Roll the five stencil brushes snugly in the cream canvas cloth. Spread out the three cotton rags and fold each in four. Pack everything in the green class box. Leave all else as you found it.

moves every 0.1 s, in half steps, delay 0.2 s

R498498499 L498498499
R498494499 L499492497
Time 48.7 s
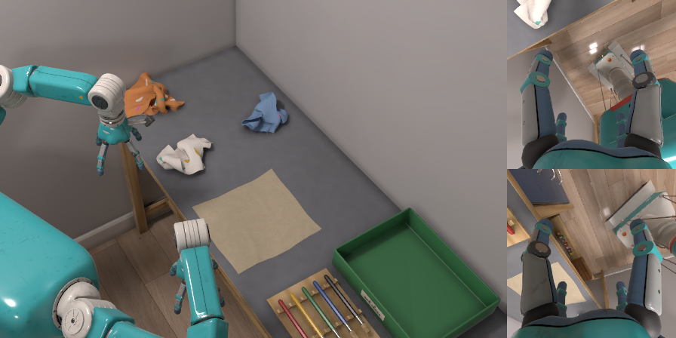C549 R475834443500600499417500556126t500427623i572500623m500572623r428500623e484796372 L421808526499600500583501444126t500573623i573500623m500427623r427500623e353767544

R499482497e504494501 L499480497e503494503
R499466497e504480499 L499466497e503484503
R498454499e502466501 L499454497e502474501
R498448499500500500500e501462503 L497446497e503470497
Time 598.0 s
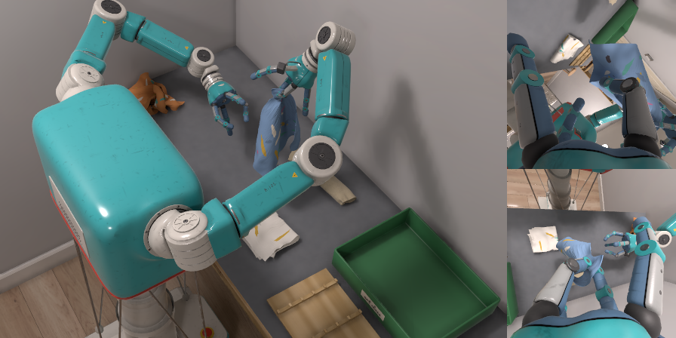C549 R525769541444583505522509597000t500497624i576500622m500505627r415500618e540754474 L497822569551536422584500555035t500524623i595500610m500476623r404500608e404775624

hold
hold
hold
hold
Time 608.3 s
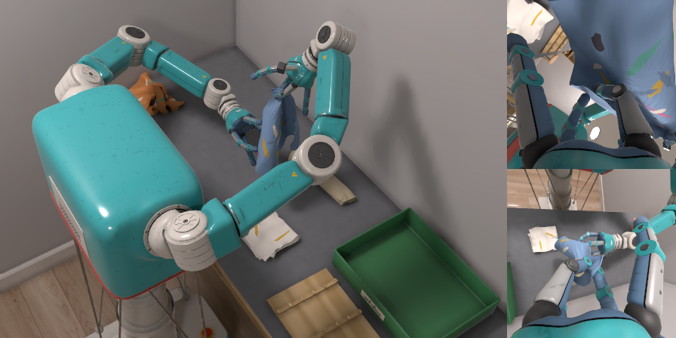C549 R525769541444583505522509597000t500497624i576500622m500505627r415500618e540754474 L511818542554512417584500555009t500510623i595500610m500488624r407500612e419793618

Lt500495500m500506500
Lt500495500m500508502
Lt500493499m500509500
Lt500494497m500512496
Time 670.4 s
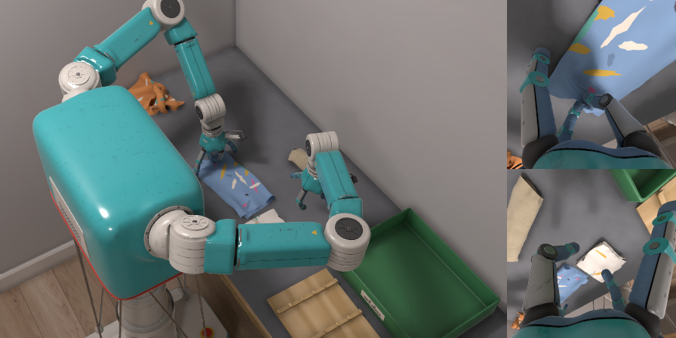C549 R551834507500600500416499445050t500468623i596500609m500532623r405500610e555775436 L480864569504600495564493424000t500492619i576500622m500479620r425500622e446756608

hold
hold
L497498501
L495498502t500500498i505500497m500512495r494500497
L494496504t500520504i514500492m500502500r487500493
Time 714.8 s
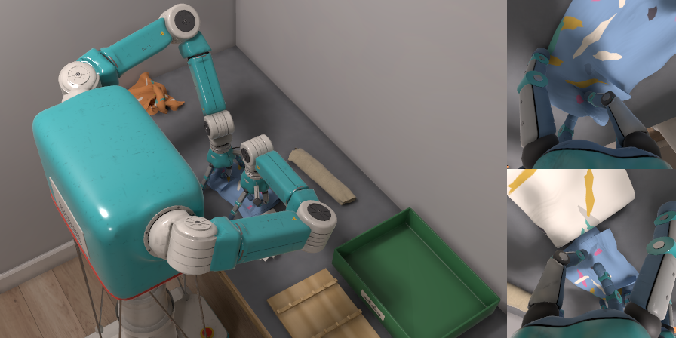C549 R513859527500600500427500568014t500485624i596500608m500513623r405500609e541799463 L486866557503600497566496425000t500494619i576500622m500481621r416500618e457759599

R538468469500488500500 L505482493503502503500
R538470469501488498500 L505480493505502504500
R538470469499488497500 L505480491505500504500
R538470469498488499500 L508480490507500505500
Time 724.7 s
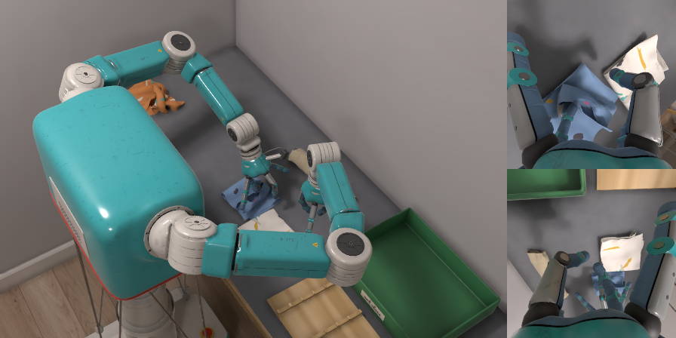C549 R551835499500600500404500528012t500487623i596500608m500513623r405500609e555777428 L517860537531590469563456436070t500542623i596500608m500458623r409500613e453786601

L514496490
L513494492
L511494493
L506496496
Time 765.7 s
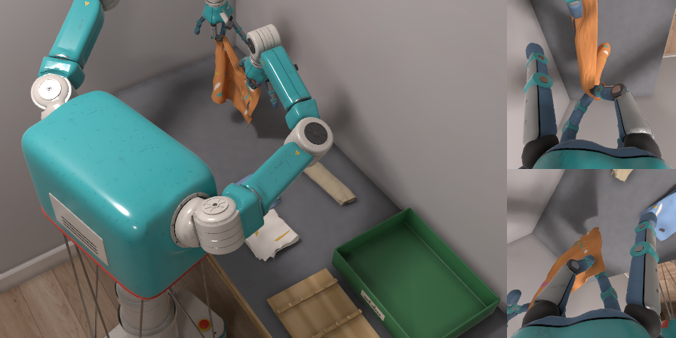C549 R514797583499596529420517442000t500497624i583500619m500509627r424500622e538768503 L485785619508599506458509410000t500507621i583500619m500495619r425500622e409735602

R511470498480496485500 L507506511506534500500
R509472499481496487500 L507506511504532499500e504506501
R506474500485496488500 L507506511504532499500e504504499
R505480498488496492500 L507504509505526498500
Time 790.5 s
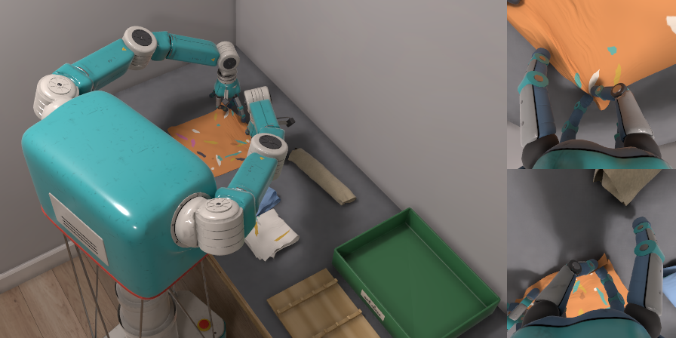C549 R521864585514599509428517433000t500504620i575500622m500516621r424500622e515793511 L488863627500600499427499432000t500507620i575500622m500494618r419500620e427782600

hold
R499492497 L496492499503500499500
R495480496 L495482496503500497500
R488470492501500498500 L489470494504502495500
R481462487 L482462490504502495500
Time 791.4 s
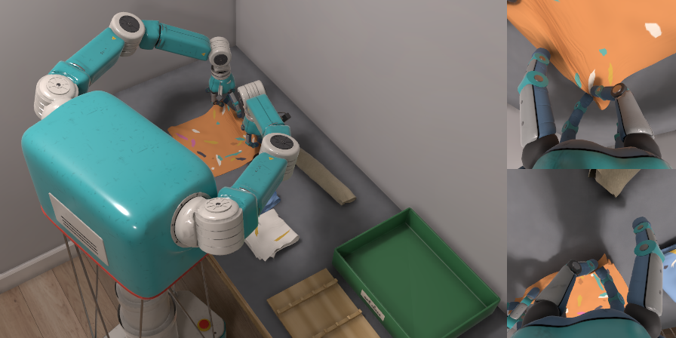C549 R517856583515598510428518433000t500504620i575500622m500516621r424500622e522790508 L484855625504600503426505433000t500507620i575500622m500494618r419500620e419774606

R458478475 L459478477505502493500
R459484473503502499500 L460482476505502493500
R459490473503504497500e508502494 L458488475505502491500e452472509
R457496472e501508498 L456494474507502492500
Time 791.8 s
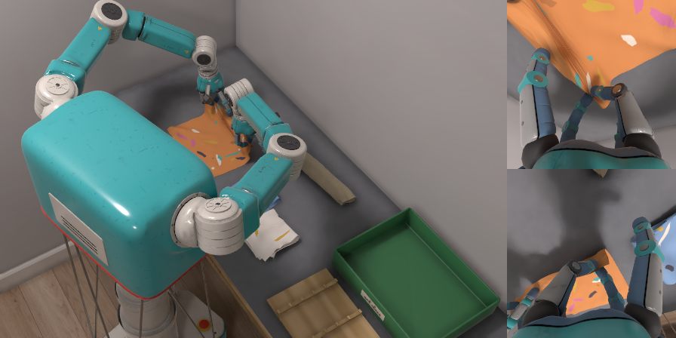C549 R509851578516598511427519434000t500504620i575500622m500516621r424500622e527789507 L476851620510599506425511434000t500507620i575500622m500494618r419500620e407767610

R456500474503502497500e496510499 L455500476507502492500
R456504474504502495500e494512500 L457506477508502490500
R456510474505502493500 L457512477506502489500
R458516475505502493500 L458514475506502489500
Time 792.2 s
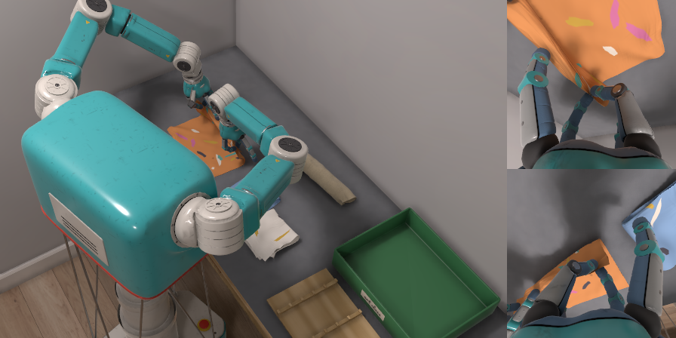C549 R500851573519597513426523437000t500504620i575500622m500516621r424500622e527790506 L467850615516598511426520436000t500507620i575500622m500494619r419500620e397761612

R460518476505502493500 L459518477508502490500
R460520476505502493500 L461522478507502492500
R461522478507502492500 L463522479507502492500
R463524479507502492500 L465526479505502491500
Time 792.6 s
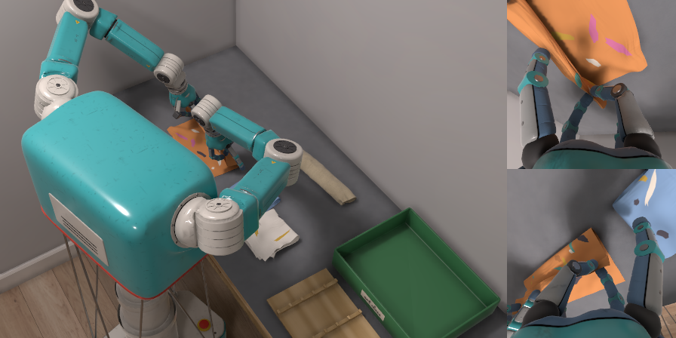C549 R491855568524596516427529438000t500504620i575500622m500516621r424500622e525793506 L458854611524596516426529439000t500507620i575500622m500494619r419500620e387762612

R465526479505502493500 L467526480505502493500
R469530481505502493500 L470528481505502493500
R474526483504502495500 L475526485504502495500
R479520486503502497500 L482520490503500497500
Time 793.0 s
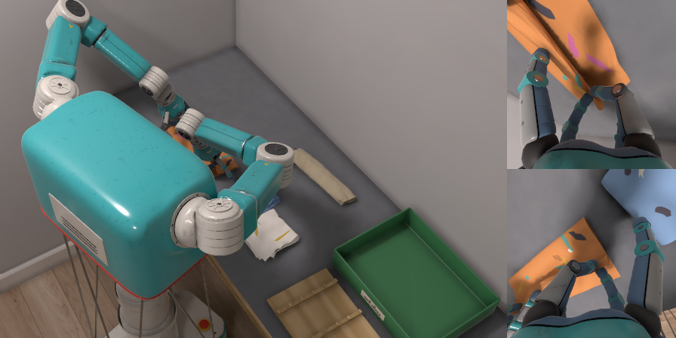C549 R482862563531593520428537441000t500504620i575500622m500516621r424500622e519798507 L451861606531593520428536441000t500507620i575500622m500494619r419500620e379768612

R487512494 L489510494503500497500
R495504496
hold
hold
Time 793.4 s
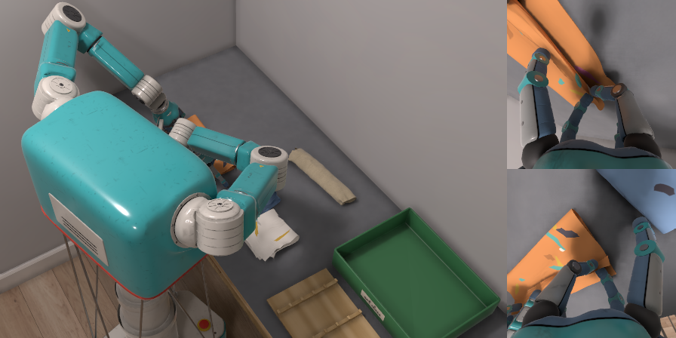C549 R480865562532592521428539442000t500504620i575500622m500516621r424500622e517800507 L448864605533592521428539442000t500507620i575500622m500494619r419500620e376771612

hold
Rt500507494i502500499m500485492r498500499 L498498499499500502500t500492495i502500499m500511493r498500499
R500494500t500490501i510500495m500496498r490500495 L498496499t500505500i510500495m500497500r490500494
R501494498499500502500t500474504i515500492m500510502r485500491 L498494499499500502500t500519503i514500491m500480504r486500490
R501494498t500466504m500516503r486500491 L497494501499500504500t500523503i517500489m500474505r489500492
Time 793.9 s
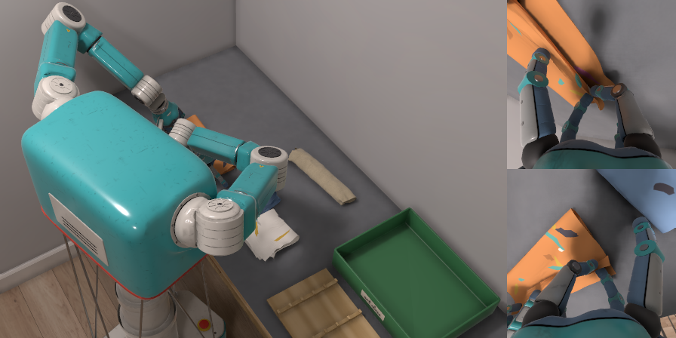C549 R479865562532592521428538442000t500504620i576500622m500516621r424500622e517800507 L448864605532592521428538442000t500507620i576500622m500494619r419500620e376771612

R501494498499500504500t500474502i510500493m500517503r490500493 L499494502497500503500t500518502i513500491
R501492498497500503500i506500495r492500493 L500494500497500503500i508500494r497500497
R501492498497500503500i505500496m500504500 L500494500r497500497
R501492498499500504500t500499500i503500497 L498494499499500504500r497500497
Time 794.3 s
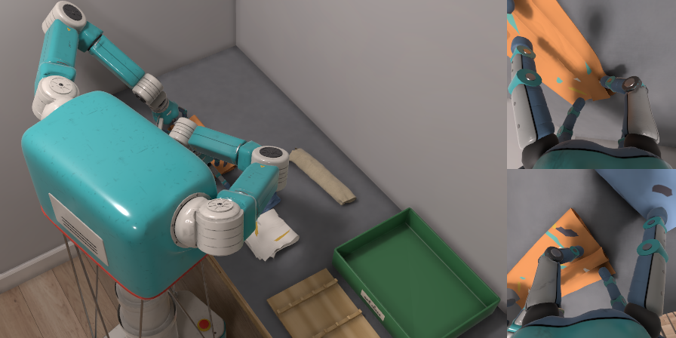C549 R480865562531593521427537442042t500472624i590500614m500528623r409500613e518799507 L448864605530593520427536442042t500529623i593500611m500474623r407500612e377770612

R501494498499500504500i503500497r497500497 L497494501r497500497
Ri503500497 L500494500499500502500
R499496497497500501500r497500497 L500494500499500502500
Lr494500495
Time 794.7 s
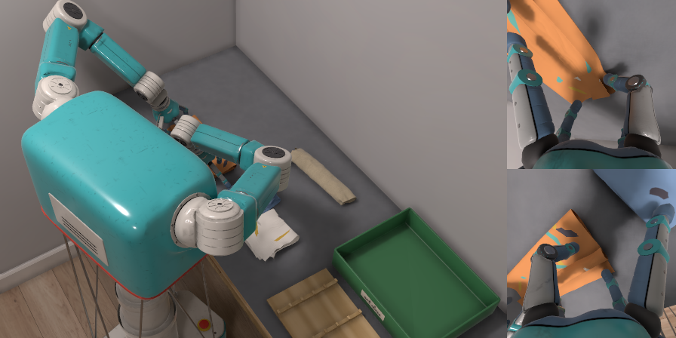C549 R480864561528594519426534441050t500468623i593500611m500531623r407500611e519799507 L448863605528594518426534441049t500531623i596500609m500469623r408500612e378768612

hold
R500496500 L498498499r497500497
Lr498500498
hold
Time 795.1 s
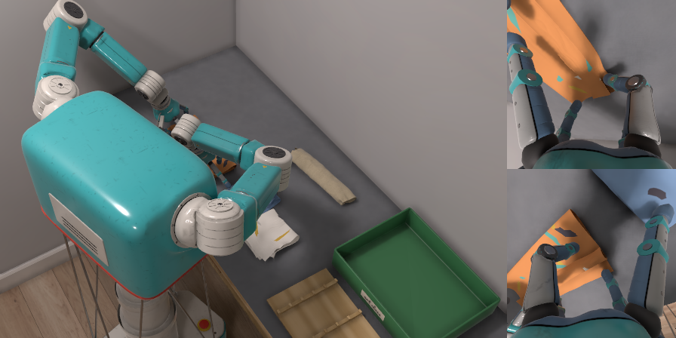C549 R480863561528594518426533441050t500468623i593500611m500531623r408500612e519799507 L448863605527594518426533441049t500531623i596500609m500469623r405500610e378768612

R498496499499500502500 L498496499497500501500r498500498
R500488500498500506500 L500488500496500505500r497500497
R504480501494500511500 L503480503494500511500e520476503
R508474503490500516500e511494498 L505474504490500516500e529466502
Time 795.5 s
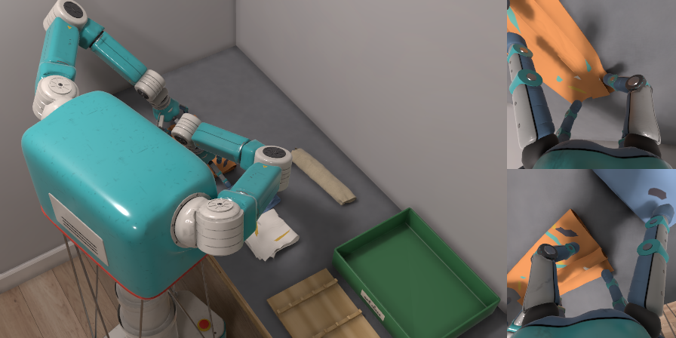C549 R480863561527595517426532441050t500468623i593500611m500531623r408500612e519799507 L447862605527595517426531441049t500531623i596500609m500469623r406500610e378768612

R509472503487498519500e519492494 L509470505486500521500r498500498
R511478504484498522500 L511476506486500523500
R513482506483500524500 L513482506485500525500
R512488508483500524500 L512488508483500526500
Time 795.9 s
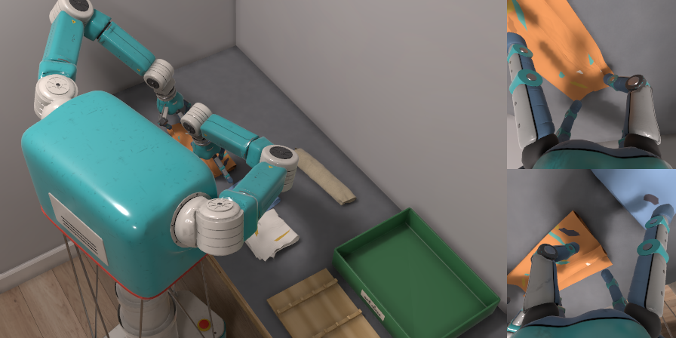C549 R481858562515598510423517439050t500468623i593500611m500531623r408500612e522797506 L449857606514599509423517439049t500531623i596500609m500469623r406500611e383761612

R510490508485500525500 L513490506483500524500
R509492505487500519500 L509492505487500519500r498500498
R506494502491500514500 L508494503491500514500
R502496501
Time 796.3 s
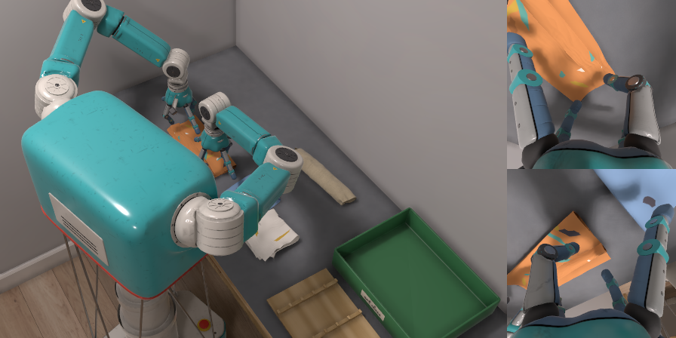C549 R484856563495600497422494438050t500468623i593500611m500531623r408500612e525797504 L451855608495600497421494438049t500531623i596500609m500469623r407500611e394761612

R500498500499500502500 Lr498500498
L498498499500500500500
R498498499500500500500
Lr498500498
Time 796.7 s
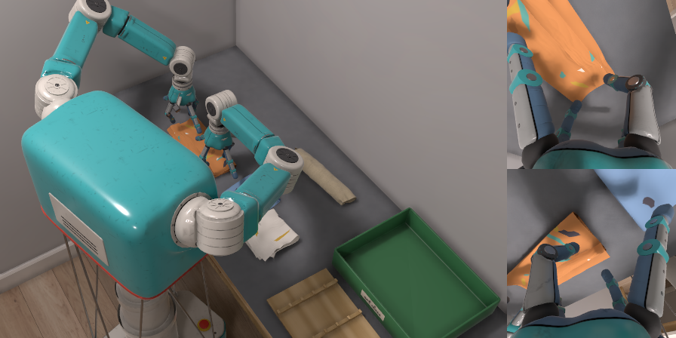C549 R484856563492600495422491438050t500468623i593500611m500531623r408500612e525798504 L452855608492600495422490438049t500531623i596500609m500469623r408500612e396761612

R499498497497500501500 L499498497499500502500r496500496
R500506500493498508500 L499506496492498510500
R502514501486498516500 L498514493486498516500
R500522500483498519500 L497520490483498518500
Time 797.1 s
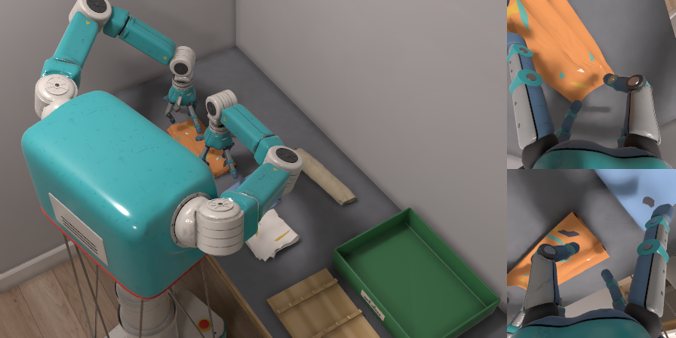C549 R484856563491599494422489438050t500468623i593500611m500531623r408500612e524798505 L451855608490599494422488438049t500531623i596500609m500469623r408500612e396762612

R496524499483498518500 L495522490486500516500
R491522495490500509500 L491524490490500511500
R488520492497500503500 L488520492
R483514488 L483514488499500502500
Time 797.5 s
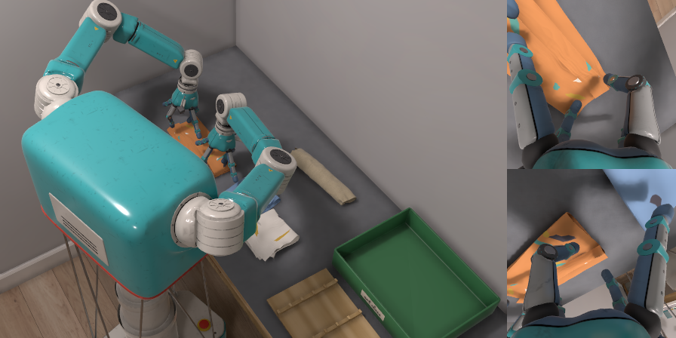C549 R483861563478596482425472440050t500468623i593500611m500531623r408500612e520800506 L451860606478596483425472440049t500531623i596500609m500469623r408500612e402767611

R479508486 L477508486
R478502484r495500495 L476504483
R476498483 L476500483
R476498483r497500497 L476498483e489490502
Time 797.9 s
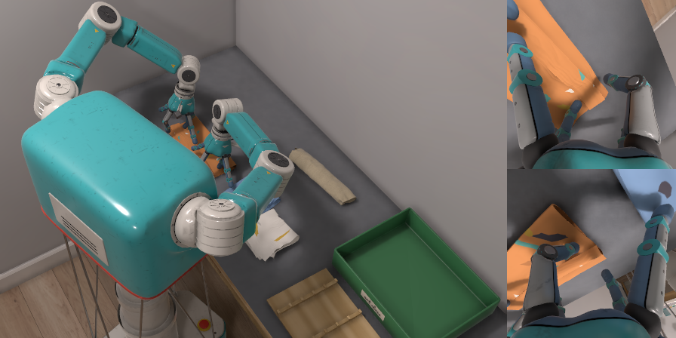C549 R479865560478596482426471440050t500468623i593500611m500531623r408500612e519803505 L446864603477595481426470440049t500531623i596500609m500469623r408500612e401769611

R476498483r497500497 L476496483
R476496483 L476496483
R476496483 L475496485
R476496483 L474498485
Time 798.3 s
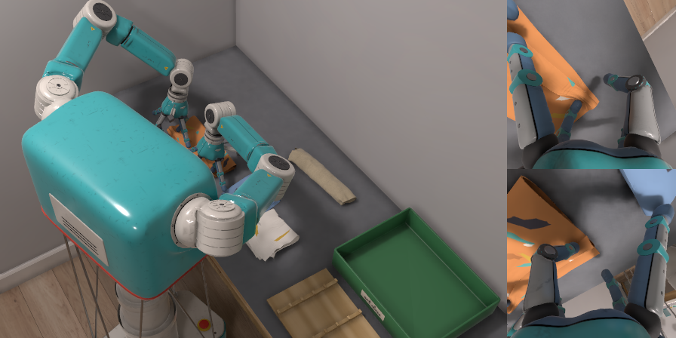C549 R475865558478596482426471440050t500468623i593500611m500531623r408500612e519804504 L442864600477595481426470440049t500531623i596500609m500469623r408500612e398768612

R478496484 L476498483
R476498483 L476498483
R476498483 L476498483
R476496483 L476498483
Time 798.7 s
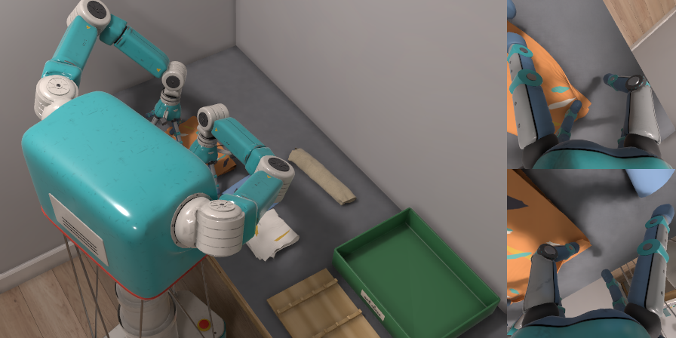C549 R470865554478596482426471440050t500468623i593500611m500531623r408500612e519805503 L437864597477595481425470440049t500531623i596500609m500469623r408500612e394766612

R476496483 L476496483
R476496483 L475494485
R476494483 L475494485
R476492483 L476494483
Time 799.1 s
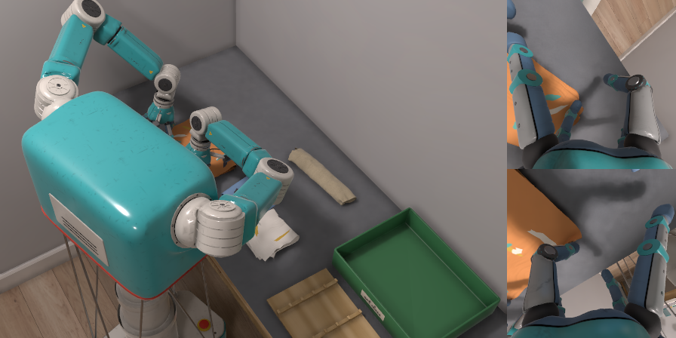C549 R465865551478596482426471440050t500468623i593500611m500531623r408500612e519807503 L432864594477595481426470440049t500531623i596500609m500469623r408500612e391765612

R478492484 L476492483
R482492485 L479490486
R483492488 L482492490
R490494492 L490494492
